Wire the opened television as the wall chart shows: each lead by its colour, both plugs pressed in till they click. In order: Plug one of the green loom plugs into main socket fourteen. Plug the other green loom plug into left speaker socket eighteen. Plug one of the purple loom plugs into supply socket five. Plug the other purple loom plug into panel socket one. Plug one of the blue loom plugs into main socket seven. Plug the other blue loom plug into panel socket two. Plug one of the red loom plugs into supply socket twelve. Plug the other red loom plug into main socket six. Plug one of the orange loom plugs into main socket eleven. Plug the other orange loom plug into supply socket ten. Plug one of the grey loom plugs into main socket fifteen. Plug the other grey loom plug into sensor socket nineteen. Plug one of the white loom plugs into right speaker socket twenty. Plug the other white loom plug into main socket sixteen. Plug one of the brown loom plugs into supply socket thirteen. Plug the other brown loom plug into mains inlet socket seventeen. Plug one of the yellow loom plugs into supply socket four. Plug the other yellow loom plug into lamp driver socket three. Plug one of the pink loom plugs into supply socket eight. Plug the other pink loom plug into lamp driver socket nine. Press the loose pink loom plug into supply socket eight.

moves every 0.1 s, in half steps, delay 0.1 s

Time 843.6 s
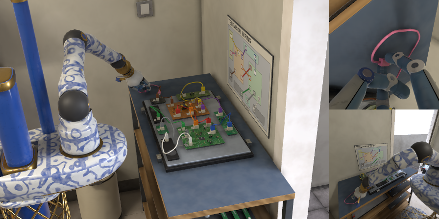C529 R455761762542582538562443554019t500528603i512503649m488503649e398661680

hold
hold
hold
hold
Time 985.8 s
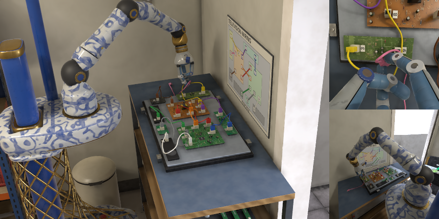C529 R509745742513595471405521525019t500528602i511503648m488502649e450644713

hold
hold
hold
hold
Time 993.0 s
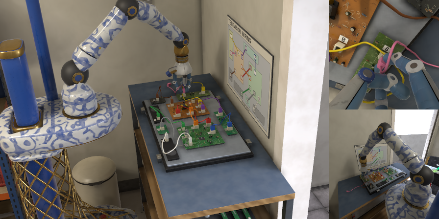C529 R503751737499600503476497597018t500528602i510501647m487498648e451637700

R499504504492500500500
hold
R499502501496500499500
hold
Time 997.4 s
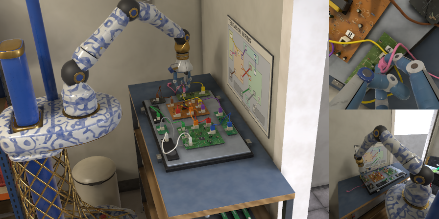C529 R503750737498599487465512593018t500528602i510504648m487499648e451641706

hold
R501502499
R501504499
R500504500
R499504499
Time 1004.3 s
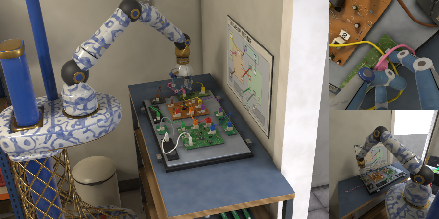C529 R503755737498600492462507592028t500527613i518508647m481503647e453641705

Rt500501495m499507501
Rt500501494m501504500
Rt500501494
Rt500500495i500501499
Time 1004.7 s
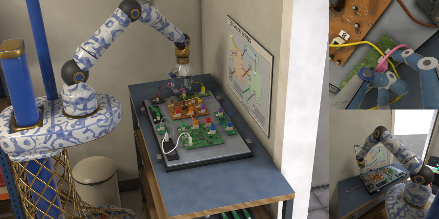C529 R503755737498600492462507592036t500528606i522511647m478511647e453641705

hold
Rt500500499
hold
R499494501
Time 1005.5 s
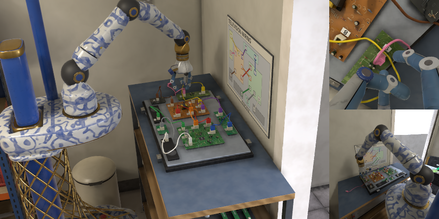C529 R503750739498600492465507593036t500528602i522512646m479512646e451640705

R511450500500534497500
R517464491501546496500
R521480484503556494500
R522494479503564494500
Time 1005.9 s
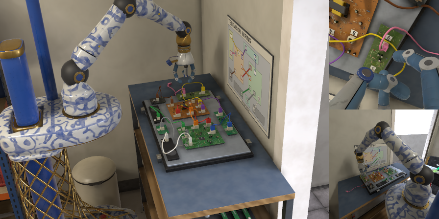C529 R507740737499600494499506600036t500528602i522512646m479512646e448636704

R520502478505568494500
R520506475505568494500
R520508475504566496500
R519508479506562497500
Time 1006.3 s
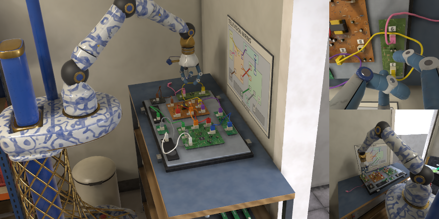C529 R512741732500600497550502587036t500528602i522512646m479512646e449636704

R518506481504554498500
R512502484503538497500
R507502493501522499500
R503500497
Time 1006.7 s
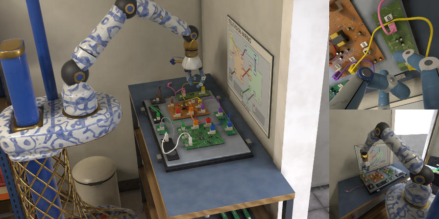C529 R514742729501600499573500569036t500528602i522512646m479512646e449637703

R501500499500502500500
hold
hold
Ri492495500m509496500
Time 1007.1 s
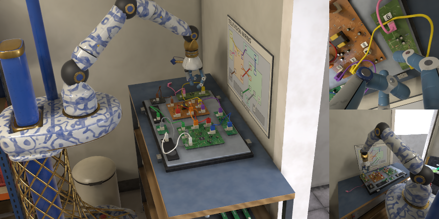C529 R515742729501600499574500567036t500528602i522512646m479512646e450637703

Ri492496501m508496501
Ri492496501m508496501
Ri491495500m508495500
hold
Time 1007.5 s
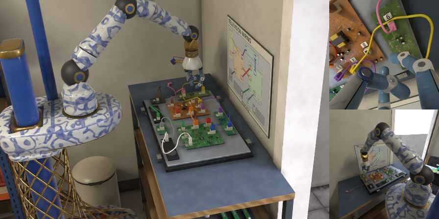C529 R515742729501600499574500567025t500528602i514508647m486508648e450637704

hold
Rm502499499
hold
hold
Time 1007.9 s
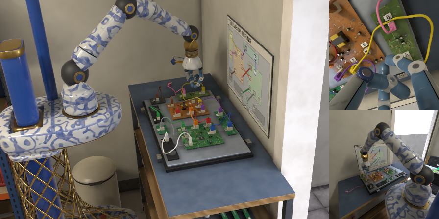C529 R515742729501600499574500567016t500528602i508505647m491505647e450637704

R496506496
R491516495
R488526492t500500499
R487534491t500500498
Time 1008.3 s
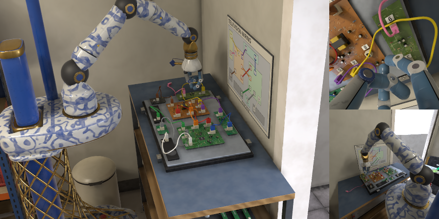C529 R513746728501600499574500567016t500528602i508505647m491505646e450637703

R488536489
R490532491500502500500
R488524489501504499500t500500501
R482514487500506500500
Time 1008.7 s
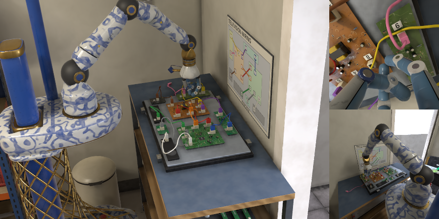C529 R511752726501600500575500566016t500528600i508505647m491505646e451639704

R482506484500514500500t500500502
R485504481500520500500
R486504479500524500500
R491504478500528500500
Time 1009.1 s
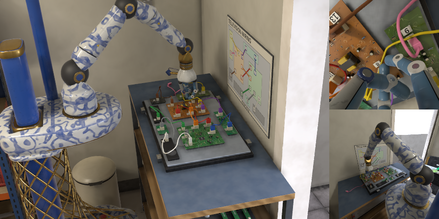C529 R507754722501600500582500557016t500528602i508505647m492505646e450637703

R495502476500528500500t500500499e493498505
R496502478500524500500t500500498
R496500483500516500500
R500498489500508500500
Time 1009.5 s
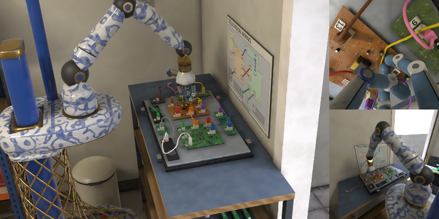C529 R506755717501600500592499540016t500528601i508505647m492505646e448636703

R500500494500504500500
R500500497t500500501
Rt500500502
hold
hold
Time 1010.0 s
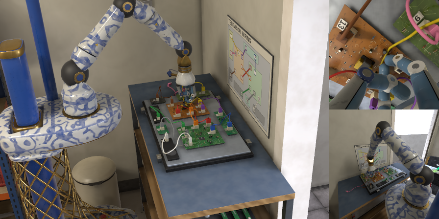C529 R506755716501600500593499537016t500528602i508505647m492505646e448636703

R500496503
R502492504500498500500t500500499
R503484508500492500500t500500498
R503476514499488501500
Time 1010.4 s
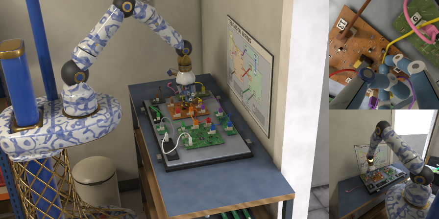C529 R507753717501600500592499540016t500528601i508505647m492505646e448635703

R504468517499482501500
R505464518500478500500
R504464517500478500500t500500501
R504468517500480500500t500500502
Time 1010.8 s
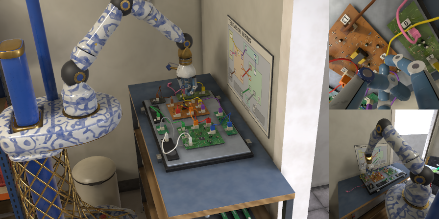C529 R507746721501600499586500552016t500528600i508505647m492505646e446633702

R502478513500486500500
R503486506500490500500
hold
R500498500t500500499
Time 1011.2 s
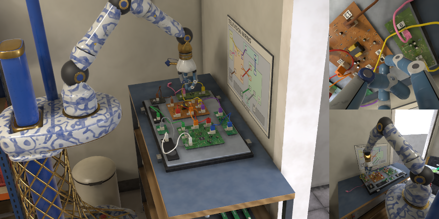C529 R508742723501600499580500560016t500528602i508505647m492505646e445632702

Rt500500498
hold
R501498501
R503496503
R506490505t500500501
R513478509t500500502
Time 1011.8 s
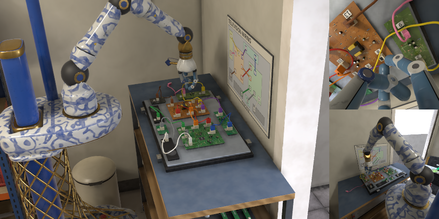C529 R508741723501600499580500560016t500528600i508505647m492505646e445632702

R519466515
R519450518501500499500
R518434519503498497500
R511430518506498497500t500500499
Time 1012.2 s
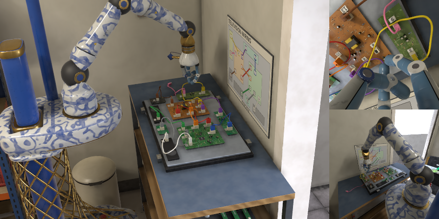C529 R512732727502600500580498560016t500528602i508505647m492505646e443631701

R504438517507498495500t500500498
R499454513504498496500
R498470509504498496500
R497486503
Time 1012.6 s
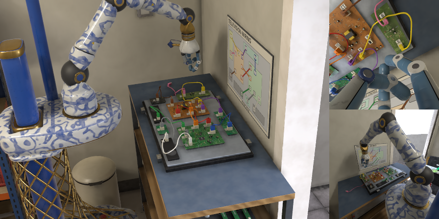C529 R513720730505600504579494561016t500528601i508505647m492505646e440627700

Rt500500501
Rt500500502
hold
R500500500
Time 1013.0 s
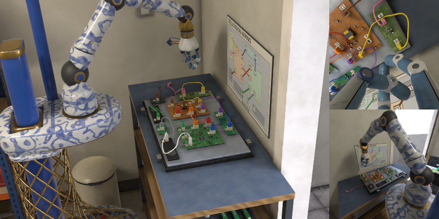C529 R513719731506600505578492562016t500528602i508505647m492505646e439626699

B500495500
Rt500500499 B499485500
Rt500500498 B498475500
B498466500
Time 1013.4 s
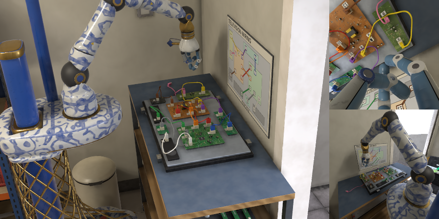C529 R514719724506600505579492561016t500528601i508505647m492505646e440626693

B498458500
B498453500
Rt500500501 B497448500
Rt500500502 B497446499
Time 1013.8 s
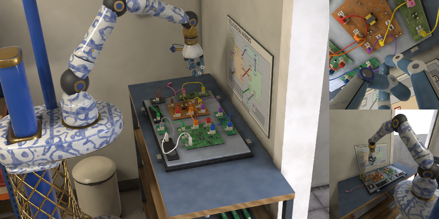C529 R517719707506600505578492561016t500528600i508505647m492505646e442626678

B497444500
B497448500
B497452500
Rt500500499 B497458500
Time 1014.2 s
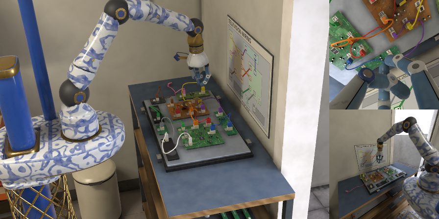C529 R520719683506600505579492561016t500528602i508505647m492505646e446626655

Rt500500498 B498466500
B499474500
B499484500
hold
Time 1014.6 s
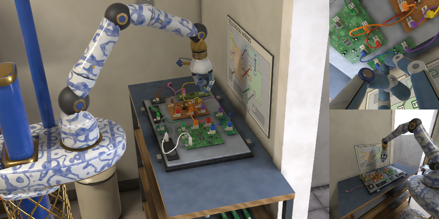C529 R522719669506600505579492561016t500528600i508505647m492505646e448626638

Rt500500501
R500500503t500500502
hold
hold
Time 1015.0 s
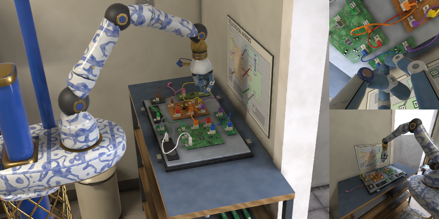C529 R522719669506600505579492561016t500528602i508505647m492505646e448626638

hold
R496500513501500499500t500500499
R490500529504498496500t500500498
R480500555508496491500
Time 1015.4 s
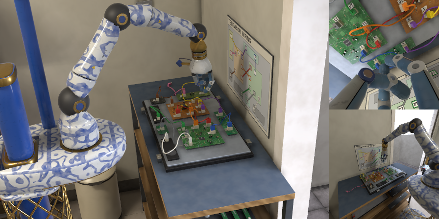C529 R521719673507600506578490562016t500528601i508505647m492505646e447626638

R469500578514496488500
R463502599516494485500
R460504615516494485500t500500501
R457508624516494485500t500500502
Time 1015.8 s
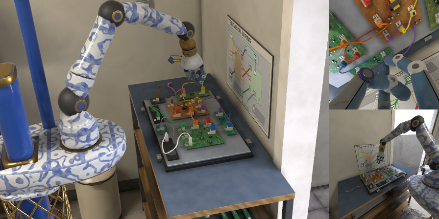C529 R514719694517597518574476563016t500528600i508505647m491505646e441624642

R456508625518494484500
R453508625516494482500
R454508624516494482500
R456510628516494482500t500500499
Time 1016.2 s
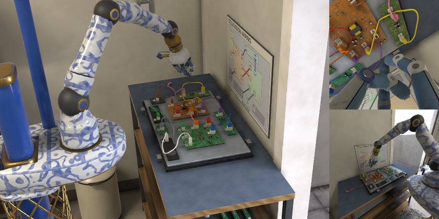C529 R504721722527592530567460562016t500528602i508505647m491505646e436626652

R456510625518494484500t500499498
R456512625516494482500
R458514619515494484500t500500499
R462522606514494485500
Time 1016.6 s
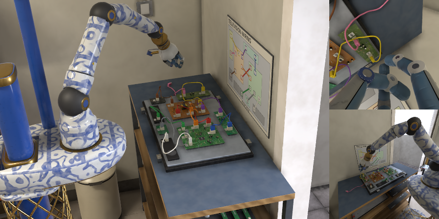C529 R494724749536584541559446560016t500528600i508505647m491505646e430633665

R469532591512496487500t500500501
R476542570508498491500t500500501
R483552557507498493500t500500502
R485558549505498494500
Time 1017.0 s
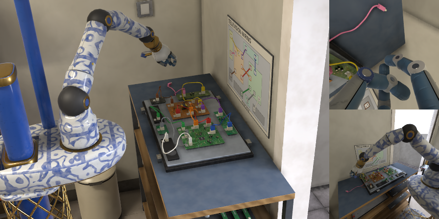C529 R489731765540579546555439558016t500528601i508505647m491505646e426641674

R484558545504500496500
R485558543504500496500t500500498
R488560543504498496500
R489554539504498496500
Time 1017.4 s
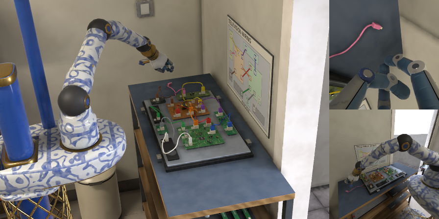C529 R485744775542577548553436556016t500528601i508505647m491505646e423653684

R490544532
R491530522
R496518513501500499500t500500501
R500508506t500500502
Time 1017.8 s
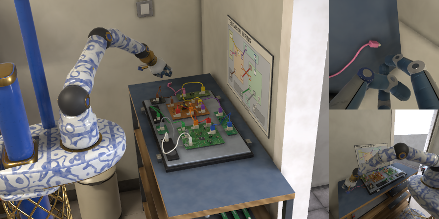C529 R483753781543576549551435556016t500528600i508505647m491505646e421664689

R499502501501500499500
hold
hold
Rt500500498i508505499m491505500
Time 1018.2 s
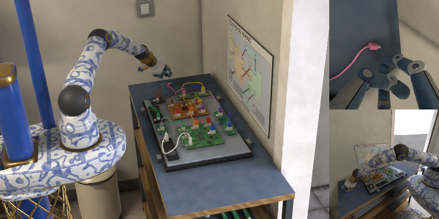C529 R483753782543575550551434555016t500528602i508505647m491505646e420666690

hold
Ri509505500m491505500
Ri507504501m494504501
hold
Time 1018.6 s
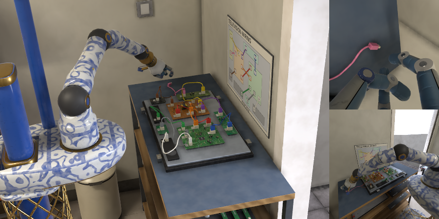C529 R483753782543575550551434555028t500528600i516509646m483510646e420666690

Rt500500501m498501500
Rt500500502
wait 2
R503508500
R503520500
